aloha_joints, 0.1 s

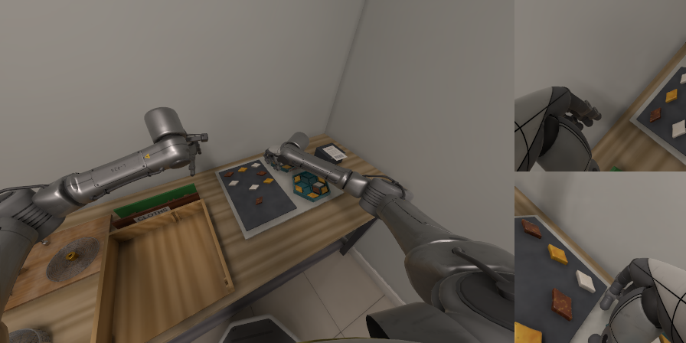R joints 47 40 -48 82 49 -50 16, 777 -203 63, 6 3 -100, 87 48 7, 20, tips 15 25 122, 17 76 124, 7 47 80, -11 44 71. L joints 60 45 -54 117 41 -93 73, 661 126 239, 0 0 -100, -100 0 0, 104, tips 9 10 133, 25 -112 135, 6 -113 135, -11 -113 131. Torso joints 774. Camera 138 -15 657, 71 -13 -69, -17 -98 0
[1.042, 0.789, -0.946, 2.050, 0.716, -1.617, 1.278, 1.00, 0.009, 0.010, 0.133, 0.025, -0.112, 0.135, 0.006, -0.113, 0.135, -0.011, -0.113, 0.131, 0.813, 0.691, -0.835, 1.435, 0.858, -0.881, 0.283, 0.20, 0.015, 0.025, 0.122, 0.017, 0.076, 0.124, 0.007, 0.047, 0.080, -0.011, 0.044, 0.071, 0.774]

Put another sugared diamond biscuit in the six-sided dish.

[1.041, 0.790, -0.945, 2.051, 0.716, -1.617, 1.278, 1.00, 0.009, 0.010, 0.133, 0.025, -0.112, 0.135, 0.006, -0.113, 0.135, -0.011, -0.113, 0.131, 0.928, 0.579, -0.882, 1.240, 0.961, -0.865, 0.146, 0.20, 0.015, 0.025, 0.122, 0.017, 0.076, 0.124, 0.007, 0.047, 0.079, -0.011, 0.043, 0.071, 0.774]
